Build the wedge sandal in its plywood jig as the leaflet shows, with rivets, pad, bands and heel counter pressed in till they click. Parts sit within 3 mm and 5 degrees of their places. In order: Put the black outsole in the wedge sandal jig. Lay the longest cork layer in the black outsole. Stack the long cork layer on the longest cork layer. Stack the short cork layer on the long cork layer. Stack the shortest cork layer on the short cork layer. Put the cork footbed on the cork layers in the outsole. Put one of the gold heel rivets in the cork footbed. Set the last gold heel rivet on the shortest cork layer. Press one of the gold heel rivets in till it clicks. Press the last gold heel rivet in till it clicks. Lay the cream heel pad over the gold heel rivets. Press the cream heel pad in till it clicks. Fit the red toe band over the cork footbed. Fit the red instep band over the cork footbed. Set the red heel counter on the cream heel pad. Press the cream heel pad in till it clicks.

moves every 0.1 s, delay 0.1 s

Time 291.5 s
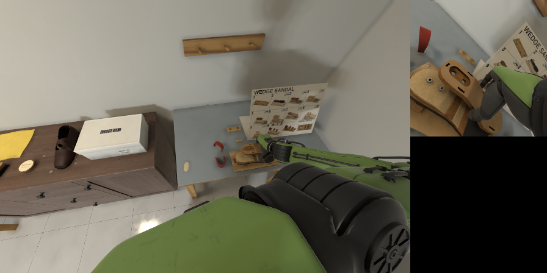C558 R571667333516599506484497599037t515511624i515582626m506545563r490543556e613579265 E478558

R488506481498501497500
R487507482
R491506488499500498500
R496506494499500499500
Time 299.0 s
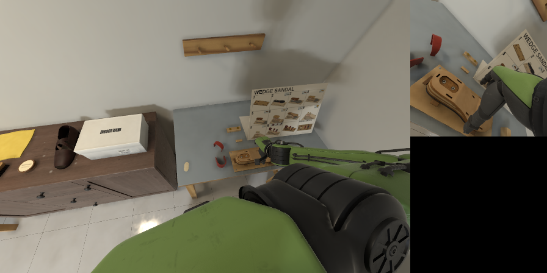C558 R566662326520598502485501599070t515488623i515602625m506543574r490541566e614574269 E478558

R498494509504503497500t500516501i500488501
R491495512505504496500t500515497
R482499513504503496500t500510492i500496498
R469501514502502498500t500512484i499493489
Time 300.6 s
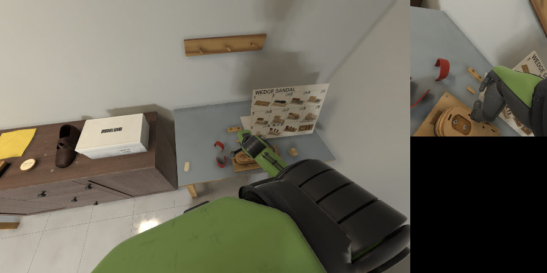C558 R546661336524597505488497599014t517526606i517567608m506543574r490541566e586618252 E478558

B500500557
R498499501500500500500m500500501 B500500564
B500500564
B500500557
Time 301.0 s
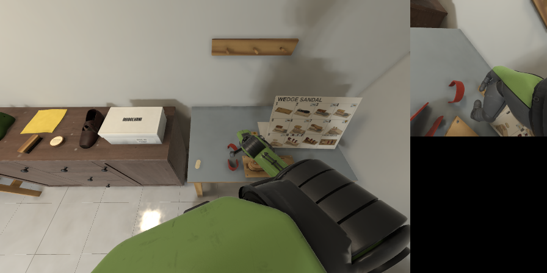C558 R545661336524597505488497599014t517527606i517567607m506544574r490541566e587618251 E478558

B500500545
B500500528
B500500511
R501500499
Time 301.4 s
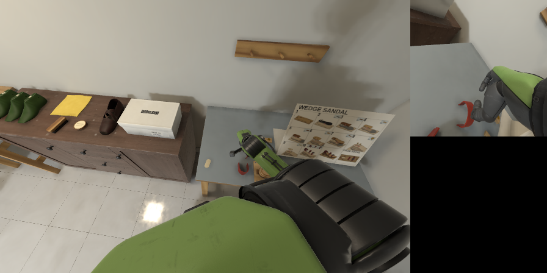C558 R546660336524597505488498599014t517527606i517567607m506544574r490541567e586619253 E478558

hold
hold
R500500500
hold
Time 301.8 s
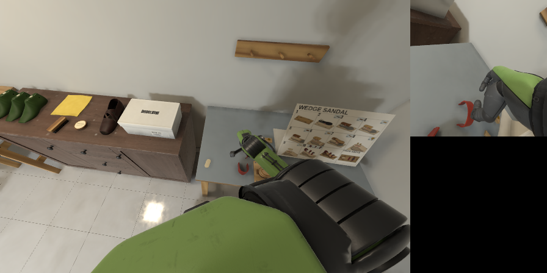C558 R546661336524597505488497599014t517527606i517567607m506544574r490541567e586618253 E478558

hold
R506501506500507501500
R513502512499515503500
R518502519499523504500
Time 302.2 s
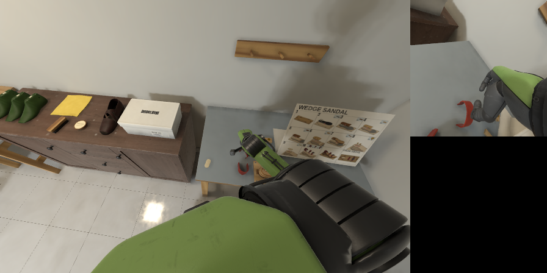C558 R547661337523597504492498600014t517527606i517567607m506543574r490541567e586618254 E478558

R521501523500527505500
R523500524501529505500
R524499522501529504500
R525498521502530504500
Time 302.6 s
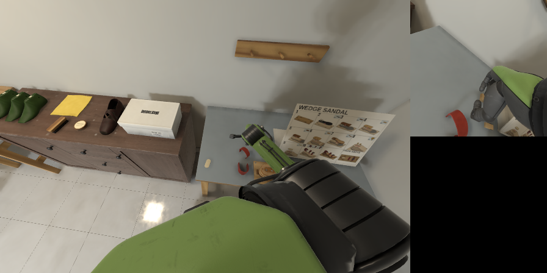C558 R556662346515599496534499594014t517527606i517567607m506543574r490541567e584619263 E478558

R524498520503530504500
R524499519503529503500
R524499517503529503500
R524499515504529503500
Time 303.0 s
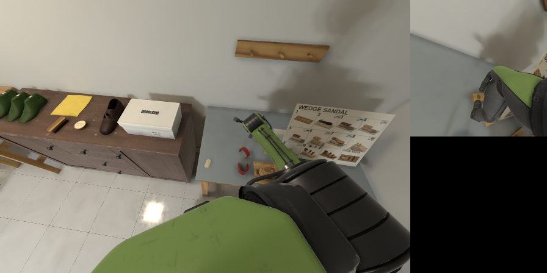C558 R566662355507600494572499570014t517527606i517567607m506543574r490541567e581619273 E478558

R523500514504529503500
R523500512504529502500
R522500511505529502500
R522500509505529501500
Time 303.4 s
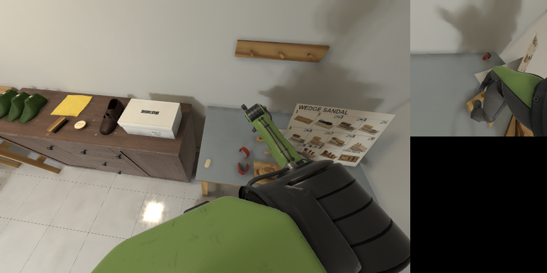C558 R575662361501600499594499533014t517527606i517567607m506543574r490541567e577618282 E478558

R521500507505529501500
R520500506505529500500
R519501504505529499500
R517501502505529499500
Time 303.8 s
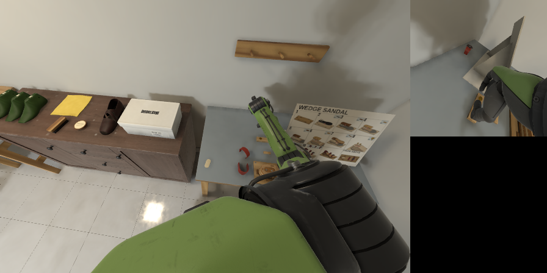C558 R583663365501600506599500489014t517527606i517567607m506543574r490541567e574616291 E478558

R516501500504529498500
R515501499504529497500
R514502498504529497500
R512502496504530496500
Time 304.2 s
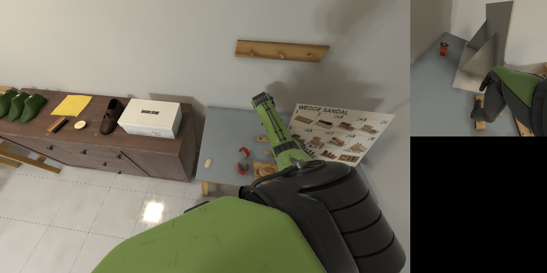C558 R590663365507599511585499448014t517527606i517567607m506543574r490541567e570613299 E478558

R510502494503529495500
R508502492502529494500
R506502491501528494500
R504501491501523494500
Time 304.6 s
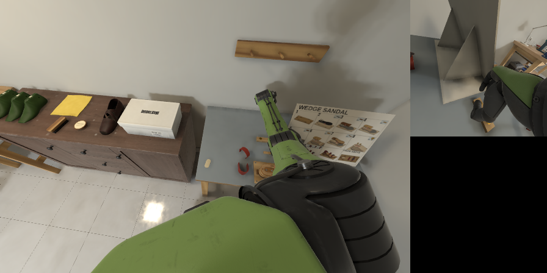C558 R595665363519598509555497416014t517527606i517567607m506543574r490541567e566609307 E478558

R502500493500517495500
R500500495500509498500
R500500498500503499500
R500500499
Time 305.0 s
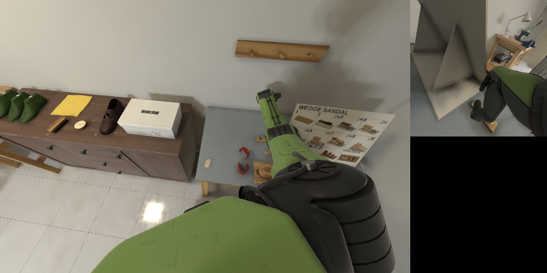C558 R596665360526596505536495407014t517527606i517567607m506543574r490541567e563605311 E478558

hold
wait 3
R497513496501499500500
R494525492501498499500
R493526490501498499500
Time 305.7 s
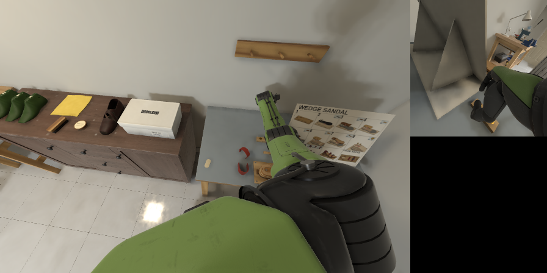C558 R595669359527596505536495407014t517527606i517567607m506543574r490541567e563606311 E478558

R494521492502499499500
R496516494
R497511496
R498505498
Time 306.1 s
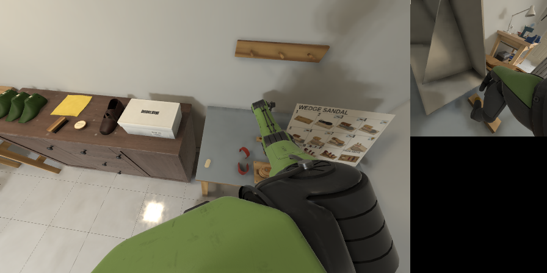C558 R593677355528596507538496407014t517527606i517567607m506543574r490541567e561610307 E478558

R499502499
hold
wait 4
R500505500501499500500
R500510500501498501500
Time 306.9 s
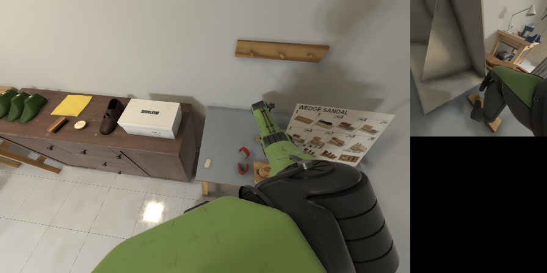C558 R593678355528596507538496407014t517527606i517567607m506543574r490541567e561611307 E478558

R500510499
R500507500501499501500
hold
hold
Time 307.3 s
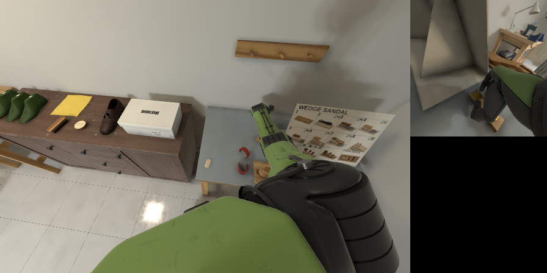C558 R593682355526596509539498408014t517527606i517567607m506543574r490541567e560611307 E478558

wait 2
Rt500504500i500496500
hold
Rt501504500i501495500
Ri501495500
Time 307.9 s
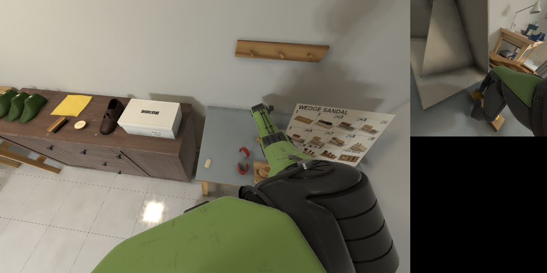C558 R593682355526596509540498408010t517529606i518565608m506543574r490541567e560611307 E478558

Rt500502500i500495500
Rt500502500i500495500
Rt500503500i500501500
Rt500503500i500501500
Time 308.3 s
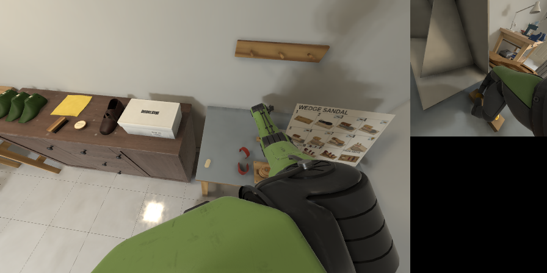C558 R593682355526596509540498408004t518532606i518560608m506543574r490541567e560611307 E478558

Rt500500499i500498499r500500499
Rt500501499i501494498m500500497r500500497
hold
Rt501502499m500500497r500500497
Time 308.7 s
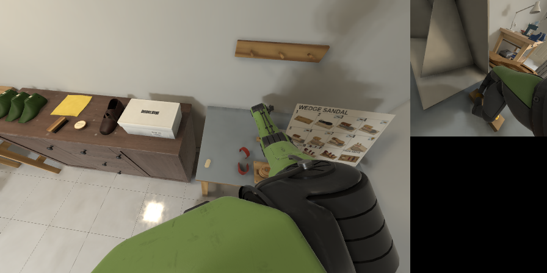C558 R593682355526596509540498408003t518533606i518559608m506543574r490541565e560611307 E478558

Rt500503499m500500497r500500497
Rm500500497
Rm500500497r500500497
Rt500503498m500500497
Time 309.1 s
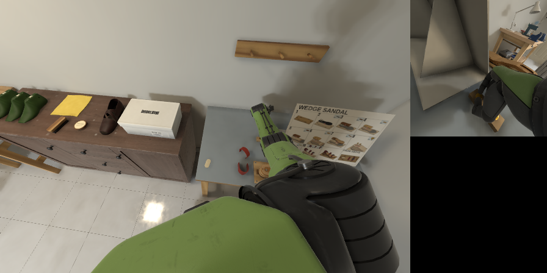C558 R593682355526596509540498408003t518533606i519558607m506544569r490541561e560611307 E478558

R500496500m500500497r500501497e500495501
R500491500e500490500
R500488500m500501498e500488500
R499492500e500492500
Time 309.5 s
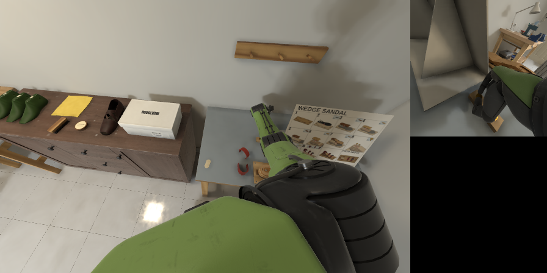C558 R593682355526596509540498408003t517533606i519558607m507544566r490541558e560611307 E478558

hold
hold
hold
hold
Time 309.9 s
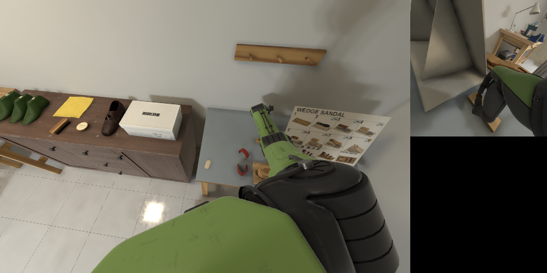C558 R593682355526596510540499408003t518533606i519558607m506545564r490542558e560611307 E478558

R503495509504496499500
R507489519509492499500
R509483527512488498500
R509478531514486498500
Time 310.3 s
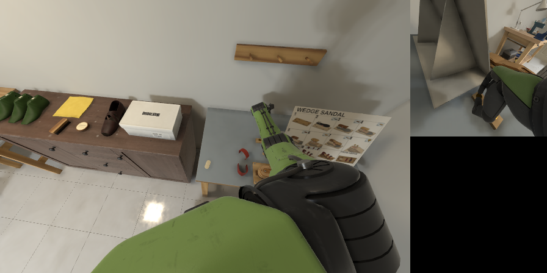C558 R594680360526595517545504411003t518534606i519558607m506545564r490542558e562612305 E478558

R507474532516484497500
R502472530515483497500
R498469527514483497500
R494467526514483496500
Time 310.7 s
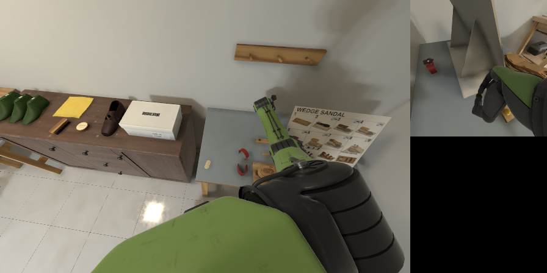C558 R597669374522588543564520426003t518534606i519558607m506545564r490542558e569612300 E478558

R490466523514482496500
R486466520513482496500
R483465517512482496500
R479464515512482496500
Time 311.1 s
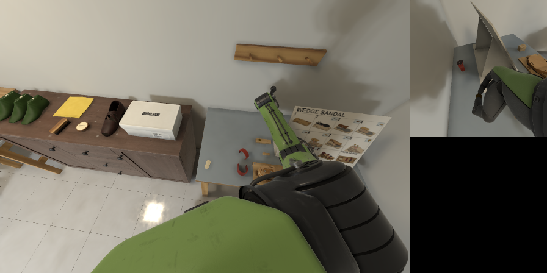C558 R592654385513576564582528450003t518534606i519558607m506545564r490542558e576612294 E478558

R474464512512481496500
R471464508511481496500
R468465504511481496500
R466466501510480496500
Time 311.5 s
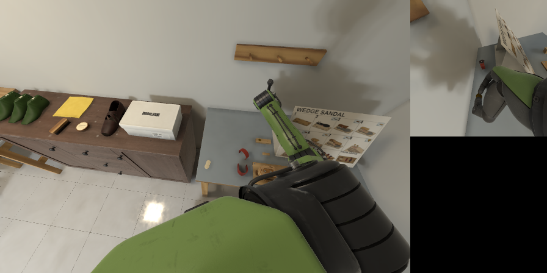C558 R581638390497564577594529480003t518534606i519558607m506545564r490542558e582611290 E478558

R463466496510480496500
R461467493510480496500
R458468489509480497500
R457469485509480497500
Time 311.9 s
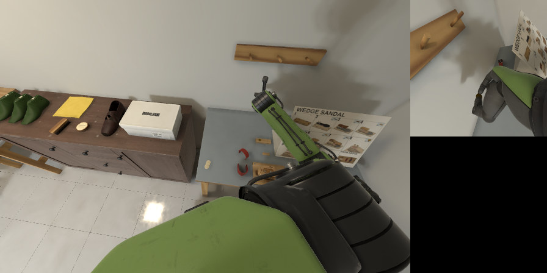C558 R565623389477552582596524512003t518534606i519558607m506545564r490542558e588608285 E478558

R457470481509480497500
R459473479508481497500
R466479481506485498500
R475485485504489499500
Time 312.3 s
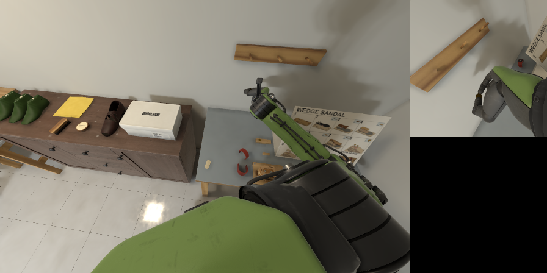C558 R547609381456544578590516542003t518534606i519558607m506545564r490542558e593605282 E478558

R486493492503493499500
R495498497t501502499i500498500m500500501r500501500
Rt501501499m500500502r500500501
Rr500500502
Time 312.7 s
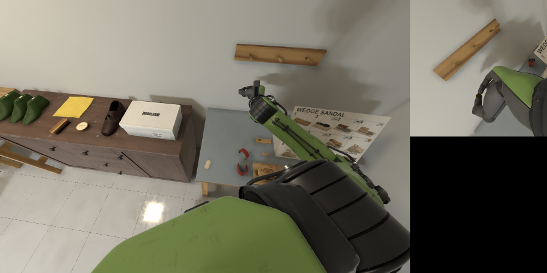C558 R540605377448541575585512552003t518534606i518558608m506545565r490542558e595603280 E478558

Rt500502499i500497499m500499502
hold
hold
R499501501
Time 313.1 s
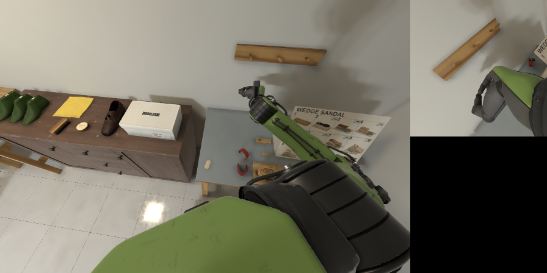C558 R540605377448541575585512552002t518534606i518558608m507544567r490542560e595603280 E478558

hold
R499500500
hold
hold
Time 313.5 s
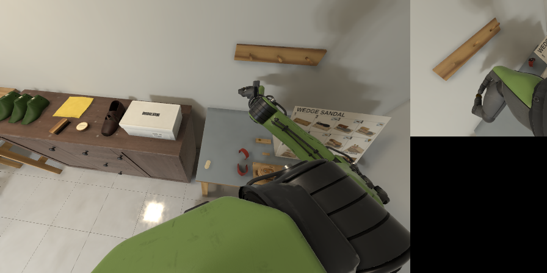C558 R539605377448541575585512552002t518534606i518558608m507543567r490542560e594604280 E478558

B500500495
B500500482
R501500500 B500500464
B500500449
R502500498 B500500440
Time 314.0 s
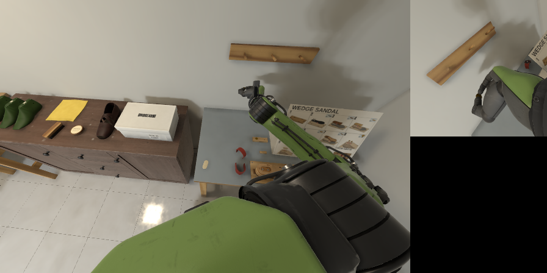C558 R540605377448541575585512552002t518534606i518558608m507543567r490542560e595604280 E478558

B500500439
B500500445
B500500459
B500500477
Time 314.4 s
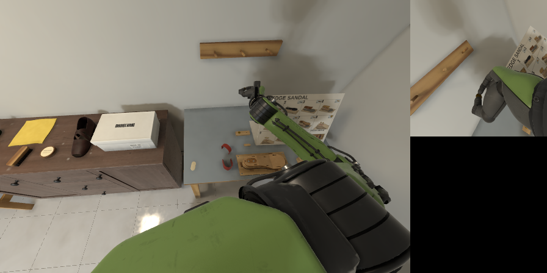C558 R540605377448541575585513552002t518534606i518558608m507543567r490542560e595603280 E478558

R498500501
hold
R498500501
hold
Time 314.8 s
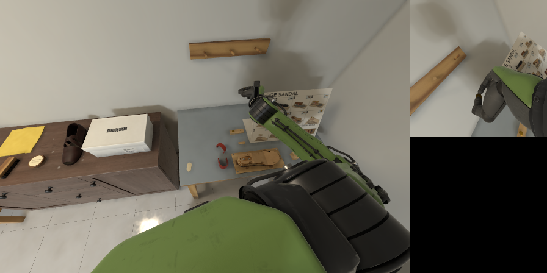C558 R539605377448541575584512552002t518534606i518558608m507543567r490542560e595604280 E478558

hold
hold
R500502500500500500500
R499507500e500507500
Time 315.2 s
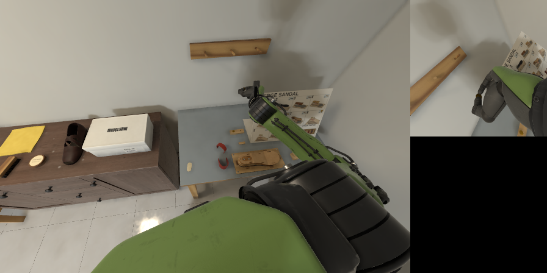C558 R539605377448541575585513552002t518534606i518558608m507543567r490542560e594604280 E478558

R500511500e500513500
R500511500e500512501
hold
hold
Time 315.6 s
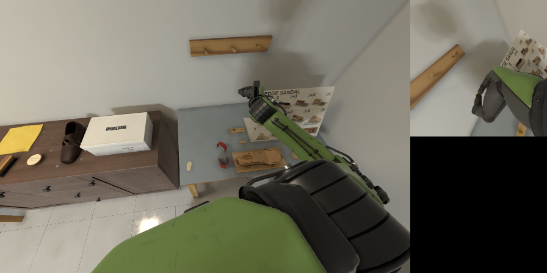C558 R539605377448541575585513552002t518534606i518558608m507543567r490542560e594605280 E478558

hold
hold
hold
R501509495498497495500
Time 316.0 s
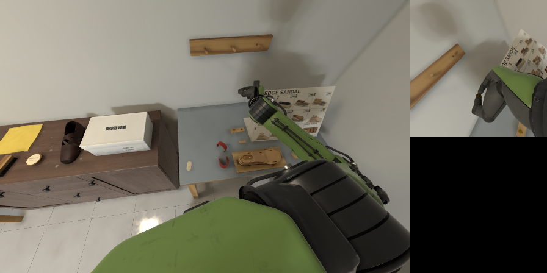C558 R539605377448541575585512552002t518534606i518558608m507543567r490542560e594604280 E478558

R501518490497494490500
R502525485495491487500
R503529481494489484500
R504531478493487483500
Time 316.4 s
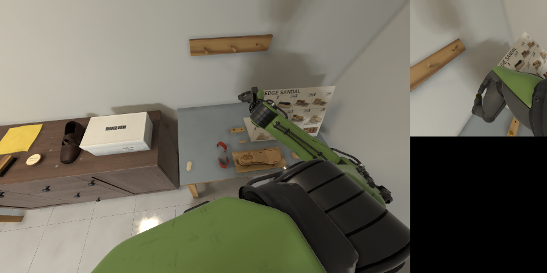C558 R540612374448551568581505558002t518534606i518558608m507543567r490542560e598601277 E478558

R504531476493487483500
R504530475493486484500t499502499i501496498m500500501r500499501
R504528474493486484500
R504526472492486484500
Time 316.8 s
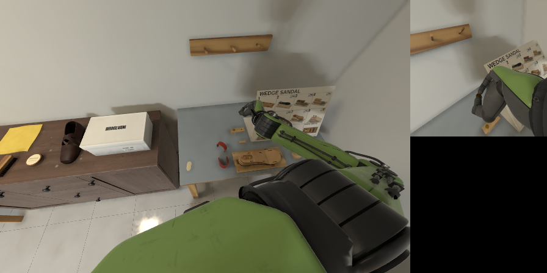C558 R542626363451570552568493573002t518534606i518558608m507543567r490542560e605593272 E478558

R505523471492486485500
R505520470491485486500
R504519469490485486500
R502521468490484487500
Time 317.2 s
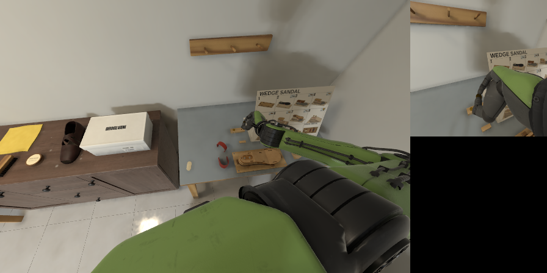C558 R544636351460585534549489587002t517533606i519558608m507543568r490541560e611580273 E478558

R502524467490484488500t500503499
R503529465490483489500m500501499r500501499
R505533464491482491500t501504498i501495498m500501498r500501498
R508537468493484494500
